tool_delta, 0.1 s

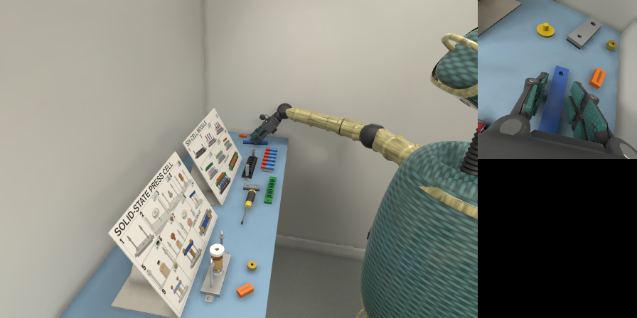R 115 704 1576, -67 74 2, 3 0 100, 44. Base. Camera 737, 2 47 88, 100 -3 0

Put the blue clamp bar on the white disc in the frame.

R500500500500500500480 B500500500
